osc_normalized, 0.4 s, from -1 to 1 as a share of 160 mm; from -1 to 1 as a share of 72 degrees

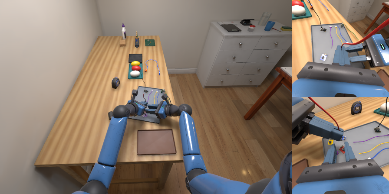R 639 -130 49, 54 74 -41, 81 -58 3, 28. L 652 -110 84, 61 -60 -52, -71 -71 -2, 1. Camera 110 -15 707, 69 -13 -72, -18 -98 0

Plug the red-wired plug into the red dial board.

[0.038, -0.016, -0.044, -0.037, 0.022, 0.227, 0.41, 0.000, 0.000, 0.000, 0.000, 0.000, 0.000, 0.99]
